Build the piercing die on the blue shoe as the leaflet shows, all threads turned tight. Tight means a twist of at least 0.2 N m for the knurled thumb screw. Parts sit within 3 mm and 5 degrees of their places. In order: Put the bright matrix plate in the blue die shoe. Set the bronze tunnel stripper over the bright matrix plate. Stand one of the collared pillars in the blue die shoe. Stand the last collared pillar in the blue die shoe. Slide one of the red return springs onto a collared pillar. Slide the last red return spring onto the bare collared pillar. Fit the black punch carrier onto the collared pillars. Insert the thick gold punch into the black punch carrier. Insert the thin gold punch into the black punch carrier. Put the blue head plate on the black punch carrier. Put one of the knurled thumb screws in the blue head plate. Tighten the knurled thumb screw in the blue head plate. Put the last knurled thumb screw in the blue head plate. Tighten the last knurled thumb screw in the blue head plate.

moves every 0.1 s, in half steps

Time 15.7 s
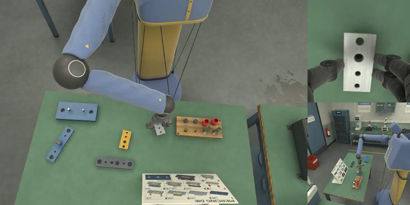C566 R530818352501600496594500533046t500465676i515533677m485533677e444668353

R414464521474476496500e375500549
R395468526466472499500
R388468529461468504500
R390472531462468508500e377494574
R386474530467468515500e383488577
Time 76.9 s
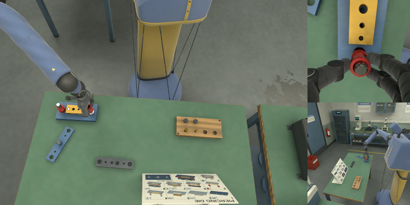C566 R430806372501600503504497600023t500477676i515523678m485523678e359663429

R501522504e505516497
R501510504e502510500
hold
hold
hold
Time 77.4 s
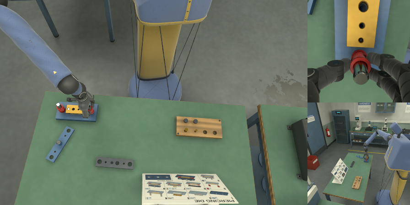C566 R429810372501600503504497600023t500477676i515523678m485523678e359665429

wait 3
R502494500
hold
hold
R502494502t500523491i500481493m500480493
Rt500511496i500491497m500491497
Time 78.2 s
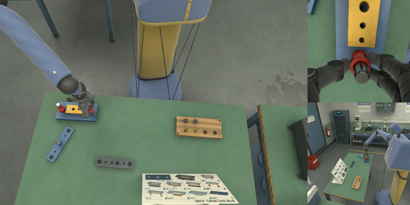C566 R429810372501600503504497600024t500477676i515523678m485523678e359665429

R502494502t500499500i500501500m500501500
R502490502t500498500i500502500m500502500
R502468502t500497500i500503500m500503500
R502448502t500497500i500503500m500503500
R501436504t500491500i500509500m500509500
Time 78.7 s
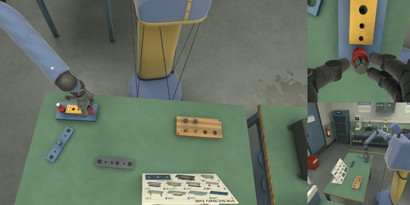C566 R429802372501600502504498600032t500472676i515526678m485527678e357664432

R504434501t500483500i500517500m500517500
R510444487498500502500
R521462471493500505500t500490500
R537480445480502509500i500504500e514490460
R551494423466502513500i500502500
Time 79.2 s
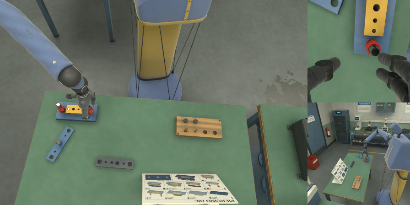C566 R435791362497600491505509599064t500456676i515543678m485543678e358661430

R559506410455500513500
R562514404449500512500
R560520400456502507500
R561526398469500501500e539520431
R561528398491500494500e553514423
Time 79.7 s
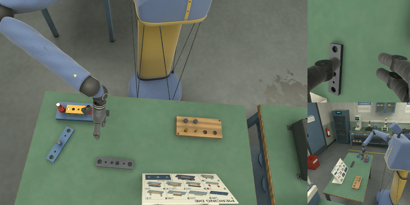C566 R451797334490591459504541591065t500456676i515543678m485543678e369665410

R559530396512500490500
R557532394528500488500e572538414
R553532397540500490500e580564416
R549534411542502492500e593558411
R545534422537502494500
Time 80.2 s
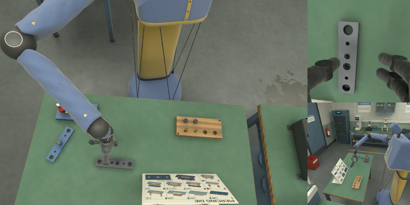C566 R465808307499599490507510599065t500456676i515543678m485543678e391676385

R538530437525500496500
R527526458512500498500
R513518480504502501500
R505506495
hold
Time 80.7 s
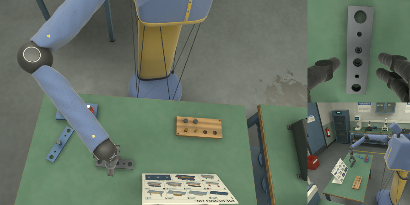C566 R470814298500600500508500600065t500456676i515543678m485543678e406680374

R502496502
hold
R502510500
R502530500
R502540500
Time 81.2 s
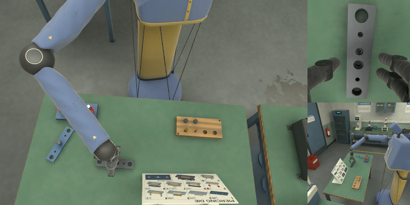C566 R470818298500600500508500600065t500456676i515543678m485543678e407682373

R502540502500498500500
R499532504
R500522502
R502510502
hold
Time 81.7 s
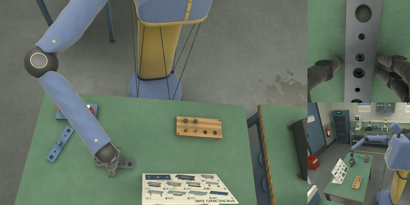C566 R470825298500600500507500600065t500455676i515543678m485543678e409687372

hold
Rt500505500i500495500m500495500
hold
hold
Rt500505500i500495500m500495500
Rt500505500i500495500m500495500
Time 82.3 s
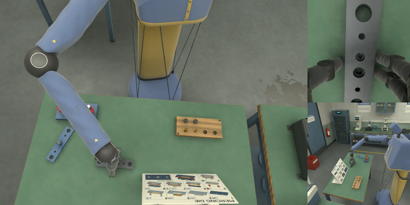C566 R470825298500600500507500600057t500460676i515539678m485539678e409687372

Rt500505500i500495500m500495500
Rt500505500i500495500m500495500
Rt500505500i500501500m500500501
Rt500505500i500501500m500501500
Rt500506499i500495499m500495499
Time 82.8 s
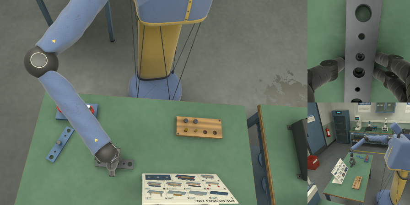C566 R470825298500600500507500600050t500465677i515538678m485537678e409687373

Rt500516495i500485497m500485497
Rt500526491i500476494m500477494
Rt500527490i500477494m500477494
R501496504t500528490i500476494m500476494
R501492504
R501490504m500477494
R502486502
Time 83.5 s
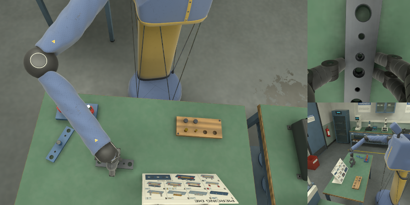C566 R470825298500600500507500600045t500467676i515535678m485535678e409687373

R502484502
R502482502
R502478502
R502478502
hold
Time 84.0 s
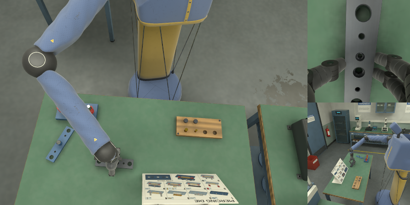C566 R470823298500600500507500600046t500467676i515535678m485535678e408686373

R504480503
hold
R502486500
R500486502500502500500
R499476504500504500500
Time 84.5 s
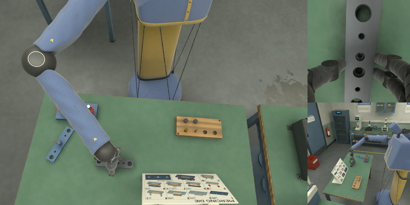C566 R470822298500600500508500600046t500467676i515535678m485535678e408685373

R496466510500508500500
R489460518498522502500e480486511
R479458529496534501500e464488525
R467458539492546501500e445492542
R462460549488554498500e435494552
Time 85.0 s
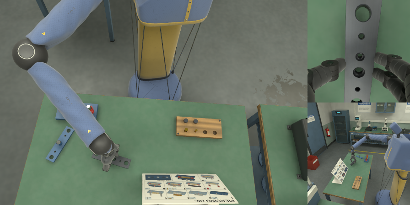C566 R465814304499600496533504594045t500467676i515535678m485535678e398682380

R459458554484562497500e429492562
R455456556482568497500e428494570
R452456559483572495500e430492574
R454458560483570491500e436488573
R454460560485572490500e442490572
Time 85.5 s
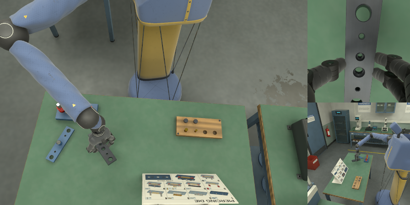C566 R452805318496598481583514554046t500467676i515535678m485535678e378679400

R452462559487572490500e449490569
R450464561490574488500e453486567
R452462559492572487500e455480566
R452462559494572485500e459478564
R450464559498574486500
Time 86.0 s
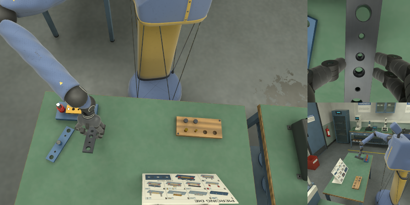C566 R437797334492597476599504486046t500467676i515535678m485535678e365674419

R450468559504572485500
R450468557506572485500
R452470557508572485500
R452472557510572485500
R451474555512572486500
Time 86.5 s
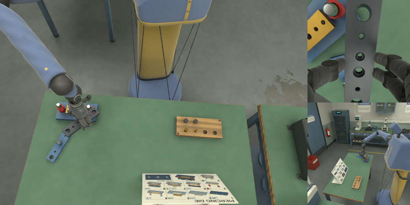C566 R423791350494599486566494426045t500467676i515535678m485535678e357670434

R453476553512572488500
R455480552512568490500
R458484546511560492500
R465490541509552493500
R472496534505542497500
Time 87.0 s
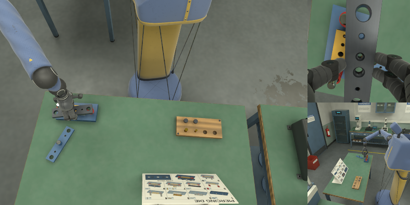C566 R411789363499600499511499401045t500467676i515535678m485535678e352666447

R482504525502528498500
R489510517502518500500
hold
R501494504500502500500
hold
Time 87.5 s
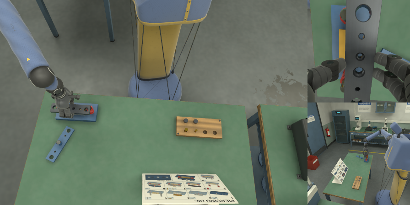C566 R408792366500600500496500400045t500467676i515535678m485535678e352665449

hold
R502492511
R503496519498500500500
R502496525
R504494527498500500500
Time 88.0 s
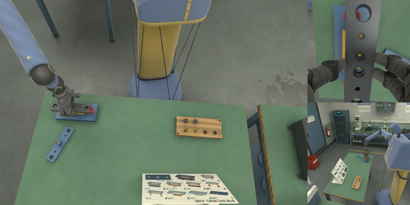C566 R408793370500600499496499400045t500467676i515535678m485535678e351665452

R504496525498500500500
R503496521498500498500
R504496515
R502496511
R501498506
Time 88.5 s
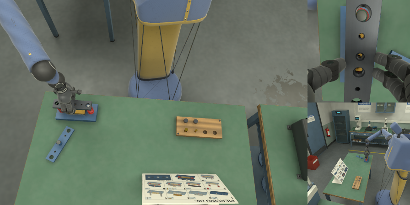C566 R408795374501600499496499400045t500467676i515535678m485535678e350664455

R501500504
R502500502
R502502502
R502506502
R504512503
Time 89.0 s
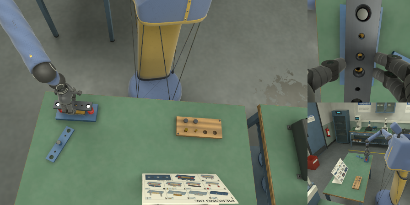C566 R408799374501600499496499400045t500467676i515535678m485535678e350664454

R502514502
R502514502
R502508502
R502502502t500527491i500476493m500476493
hold
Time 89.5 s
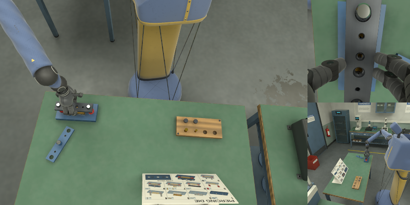C566 R408804374501600499496499400045t500467676i515535678m485535678e351666452

hold
R502496502t500521494i500482495m500482495
R502494502t500507499i500494499m500494499
Rt500499500i500501500m500501500
R502488502t500498500i500502500m500503500
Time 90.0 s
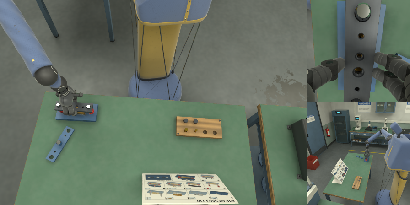C566 R408804374501600498496499400048t500465677i515535679m485535679e351666452

R504470503t500498499i500503500m500504500
R510452504498496502500t500497500i500504500m500504500
R533450499495482505500t500495500i500504500m500504500
R564456494491468509500
R593466488481452515500t500497500
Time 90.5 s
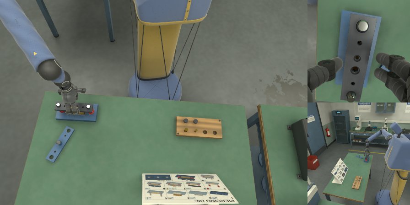C566 R415794373498600494509494401058t500460677i515540679m485540678e351665452

R614476486472440522500e515516446
R622484487468436525500
R630486484465432527500
R632494486474434524500
R632496485482434522500e545546406
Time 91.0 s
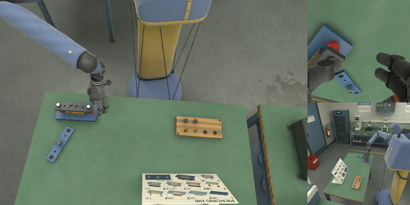C566 R448790368489592463566479428059t500458677i515540679m485541678e359674431

R630498482491434519500e552538405
R628498482497434518500e559534406
R630502482501432518500e565536407
R630502482501434518500e571536410
R631502480499434518500e572530414
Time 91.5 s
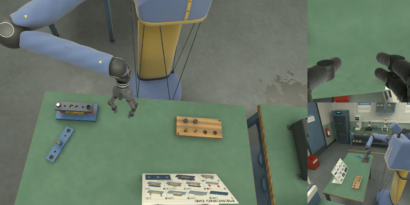C566 R484791361500590456598493484060t500458677i515540679m485541678e379685401

R630506482497434518500e575528421
R628506482497436518500e576528427
R628508482497434518500e577526435
R631510480497434518500e587522437
R629510480499434518500e586518441
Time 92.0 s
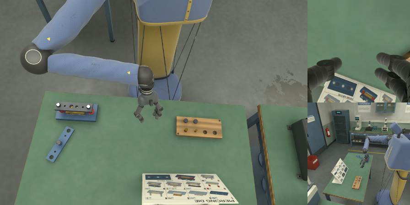C566 R520794355511590458588511546060t500458677i515540679m485541678e405692377

R624510481507436521500e599508435
R621512481517438523500e614498433
R615512480525442524500e621492436
R604512480526446524500e625490443
R600516481527446522500e631490450
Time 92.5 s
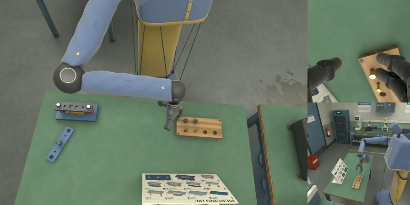C566 R552799349510598480545513588060t500458677i515540679m485541678e440692358

R600520483527446521500
R594522484523452518500e633494466
R566528490515466510500e601484478
R539524494505478505500e561476485
R514510498e525486494
